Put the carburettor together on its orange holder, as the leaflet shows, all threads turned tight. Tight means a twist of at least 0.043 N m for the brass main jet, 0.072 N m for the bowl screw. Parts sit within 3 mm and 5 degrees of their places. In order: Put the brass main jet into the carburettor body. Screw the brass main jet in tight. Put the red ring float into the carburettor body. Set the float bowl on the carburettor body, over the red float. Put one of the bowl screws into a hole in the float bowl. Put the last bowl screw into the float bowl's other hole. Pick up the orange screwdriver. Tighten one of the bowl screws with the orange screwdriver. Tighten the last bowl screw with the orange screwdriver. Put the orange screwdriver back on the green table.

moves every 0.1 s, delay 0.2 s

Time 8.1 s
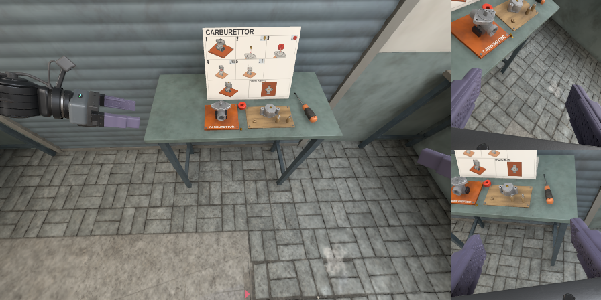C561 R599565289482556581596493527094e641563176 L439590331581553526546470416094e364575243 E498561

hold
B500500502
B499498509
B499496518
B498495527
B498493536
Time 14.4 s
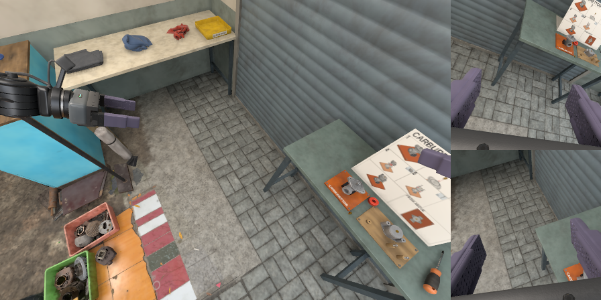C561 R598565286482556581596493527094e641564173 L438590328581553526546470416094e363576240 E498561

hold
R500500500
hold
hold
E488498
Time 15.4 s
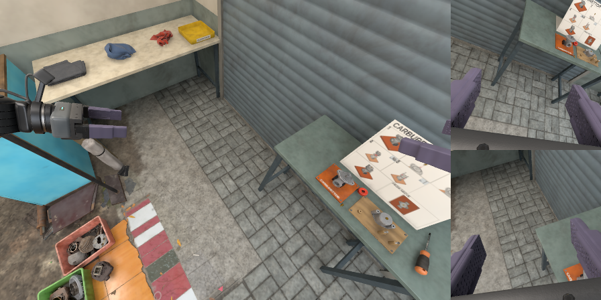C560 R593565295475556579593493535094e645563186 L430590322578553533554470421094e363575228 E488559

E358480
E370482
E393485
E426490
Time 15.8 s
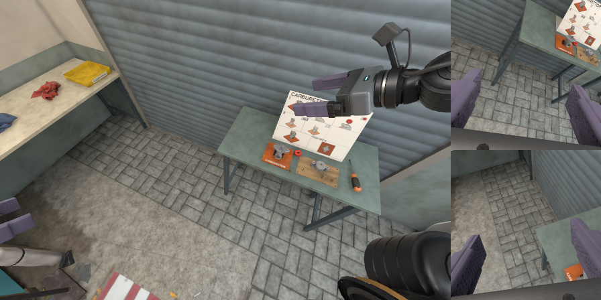C556 R551564329438556555562493578094e652563262 L397589270551553568586470459094e388574154 E458555

hold
hold
hold
hold
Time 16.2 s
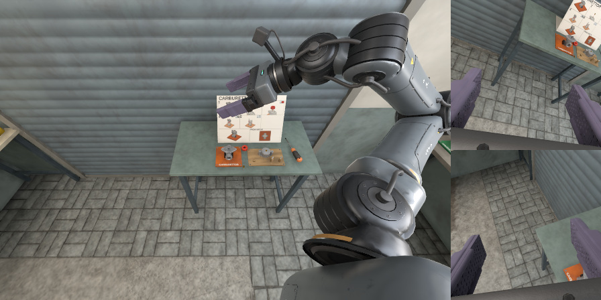C553 R498566340420556524524493597094e617564322 L383591221517553583596470500094e424576113 E436552

hold
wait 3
R499501501
R496503504498501500500
R492505507497502500500e497494503
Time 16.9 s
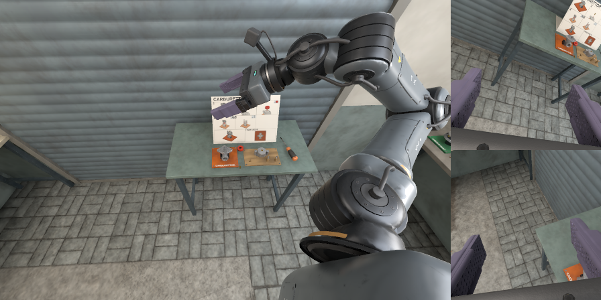C552 R493566340420556521520493598094e614564326 L383591217514553584595470503094e428576110 E435552

R489508510496503500500e497491503
R487511512495504501500e496493504
R485515516494506501500e493492506
R484519519493507500500e492489507
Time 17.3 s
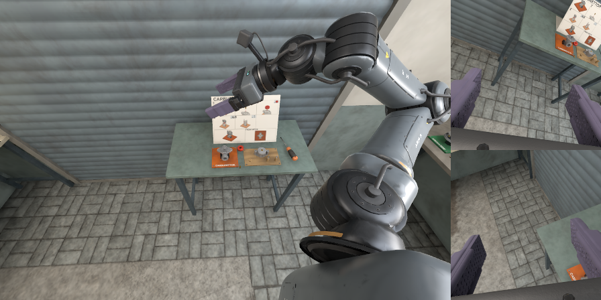C552 R489569344420556521524499597094e612561328 L383591217514553584595470503094e428576110 E435552

R483524522492508500500e490489508
R483531525491510500500e488492510
R484536528491512500500e487491510
R487543530492513499500e486490510
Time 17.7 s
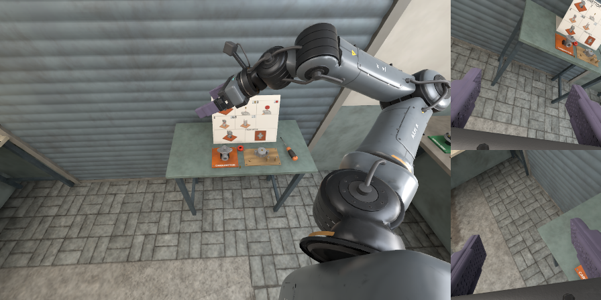C552 R483578353422559523534509593094e609558331 L383591217514553584595470503094e428576110 E435552

R492550532492515499500e485493510
R497556534492517498500e485496511
R504562534492518497500e484496511
R511566533493519497500e484499511
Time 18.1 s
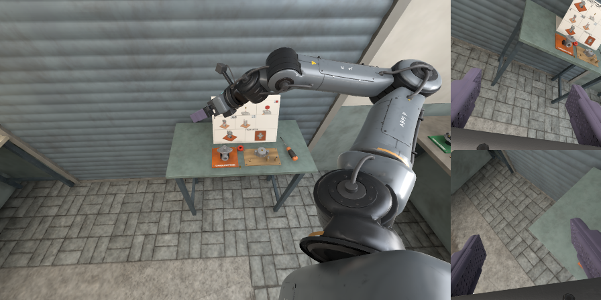C552 R478602368430564532556521580094e601554337 L383591217514553584595470503094e428576110 E435552

R519568532495519496500e485501510
R527569530497519495500e484503510
R535568527498520494500e486505509
R541565523499519493500e488506508
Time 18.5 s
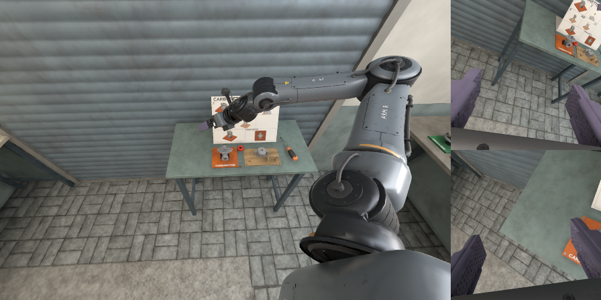C552 R486632382445571544578523559094e594554342 L383591217514553584595470503094e428576110 E435552

R547561520500518493500e489506507
R550555517502517493500e491507506
R550549513503515493500e493509505
R549542510503513493500e494508504
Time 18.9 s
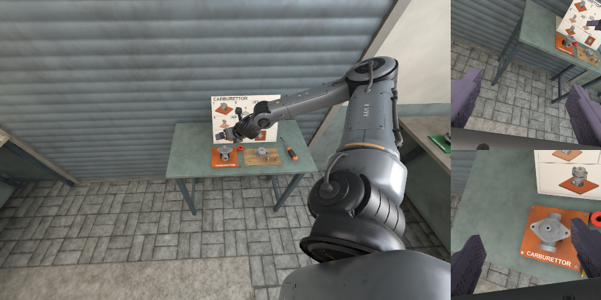C552 R503655390464576555591516538094e590556344 L383591217514553584595470503094e428576110 E435552

R546534507503512494500e494508504
R542527506503510494500e495506503
R535521504502507495500
R527515502502506496500
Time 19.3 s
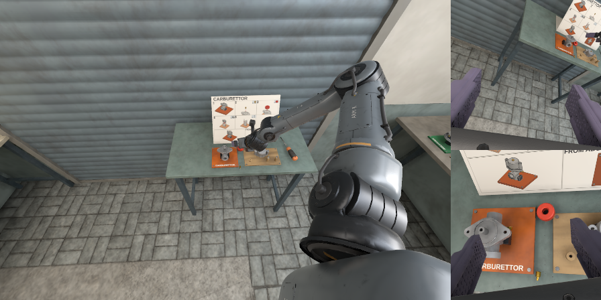C552 R526674394485575564598504518094e586560347 L383591217514553584595470503094e428576110 E435552

R519510501502504497500
R510506501501502499500
hold
R501500500
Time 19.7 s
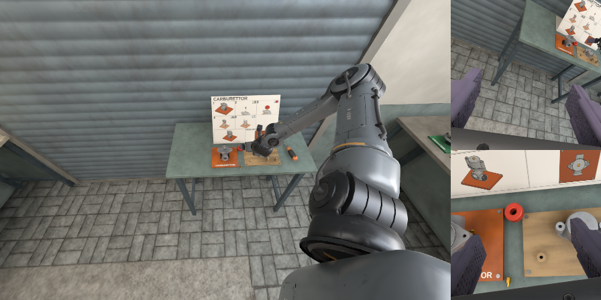C552 R535679395492574566599500512094e586562347 L383591217514553584595470503094e428576110 E435552

hold
hold
R497504497497495495460
R495510494493488490460
R492519490488478484460
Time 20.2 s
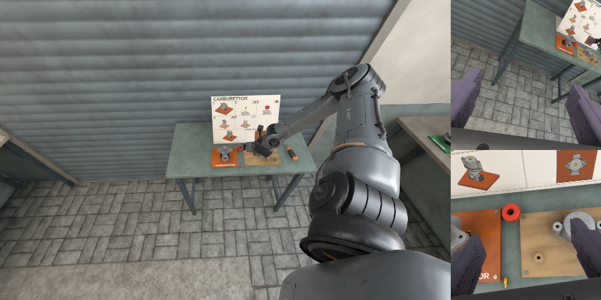C552 R535679395492575566599499513094e586562347 L383591217514553584595470503094e428576110 E435552

R490527487484470478460
R488531484481464477460
R487531482479460479467
R487530482479457482500
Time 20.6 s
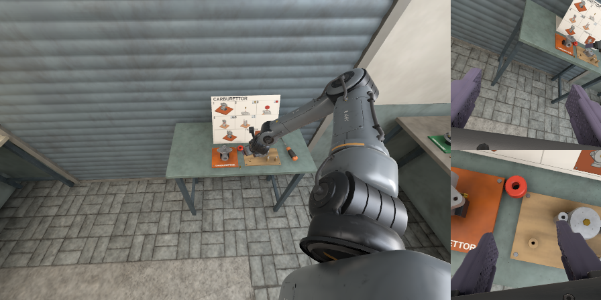C552 R532687391493586550588482543059e584567348 L383591217514553584595470503094e428576110 E435552

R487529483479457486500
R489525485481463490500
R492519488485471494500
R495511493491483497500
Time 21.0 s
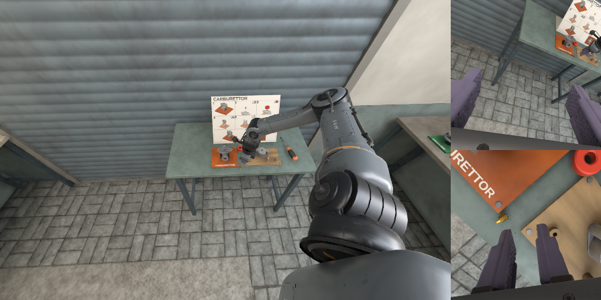C552 R525702383498599512533489594026e576586349 L383591217514553584595470503094e428576110 E435552

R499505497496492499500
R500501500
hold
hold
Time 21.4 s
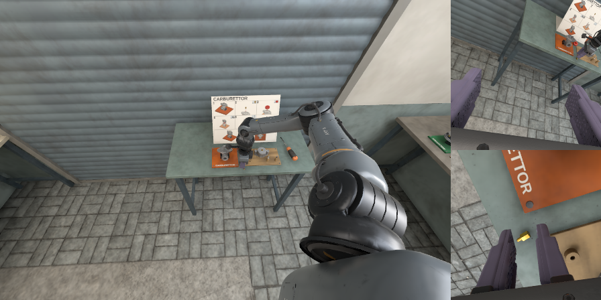C552 R524706380500600500510500600026e573591349 L383591217514553584595470503094e428576110 E435552

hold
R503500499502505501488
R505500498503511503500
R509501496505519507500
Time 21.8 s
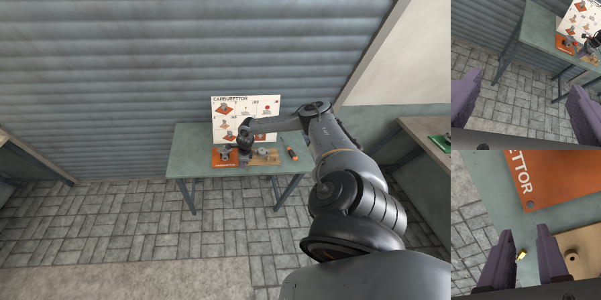C552 R524706380499600501513499599026e574590349 L383591217514553584595470503094e428576110 E435552

R513501495507526511500
R517501493508532513500
R517500492508534515500
R514500493506529514500
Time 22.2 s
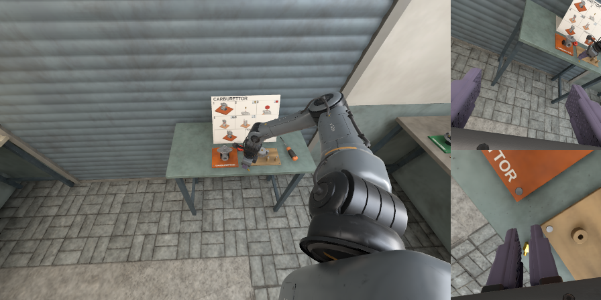C552 R529707378488598513549494587014e581580349 L383591217514553584595470503094e428576110 E435552

R511500495504522512500
R506500498502513508500
R503500499501505503500
R500500500500502501500
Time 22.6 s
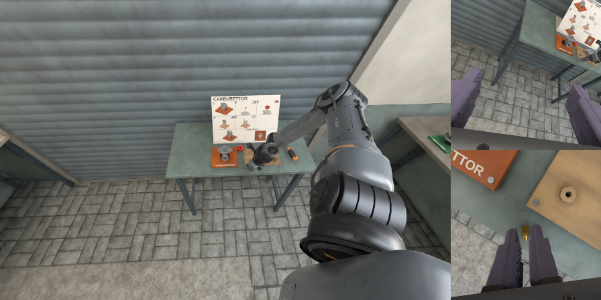C552 R534707375478594526576500565014e584574348 L383591217514553584595470503094e428576110 E435552

hold
hold
hold
R498502502
R495504504
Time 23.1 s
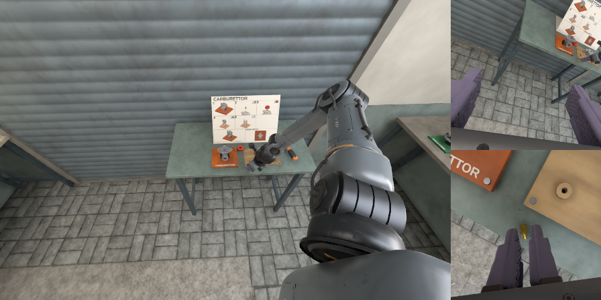C552 R534707375478594526577500564014e584574348 L383591217514553584595470503094e428576110 E435552

R493507505
R492509507500501500500
R494510506
R496509504
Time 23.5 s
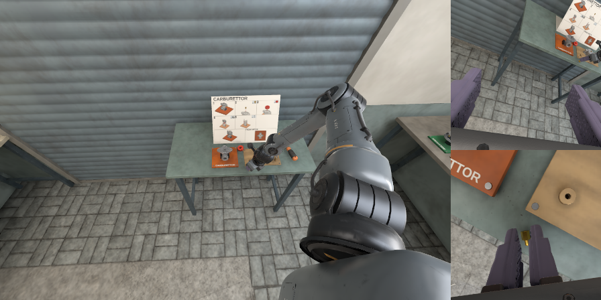C552 R533708377478594526577500564014e583576348 L383591217514553584595470503094e428576110 E435552

R498506501
R499503501
hold
hold
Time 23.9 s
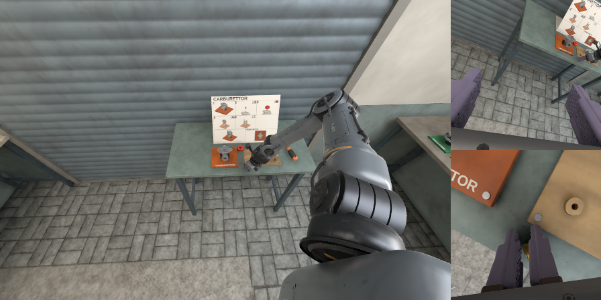C552 R531712379478594526577500563014e582581348 L383591217514553584595470503094e428576110 E435552

R500500500501500500494
hold
hold
hold
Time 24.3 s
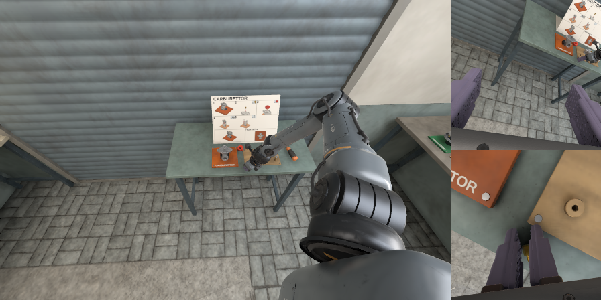C552 R531713379478594527577500563014e582582348 L383591217514553584595470503094e428576110 E435552

hold
hold
hold
R500500500500500500497
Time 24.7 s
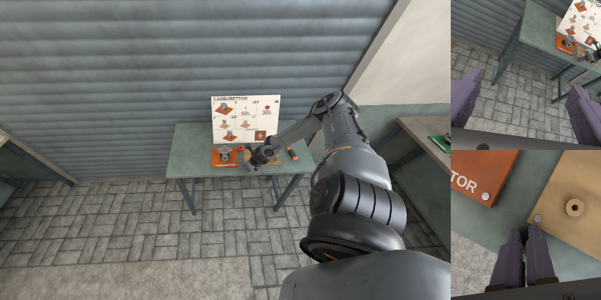C552 R531713379478594527577500563009e582582348 L383591217514553584595470503094e428576110 E435552

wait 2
R500498500
R500495500499502500500
R501492500498511499500
R503492501496521499500
R504496501494533499500
R506500500493544498500
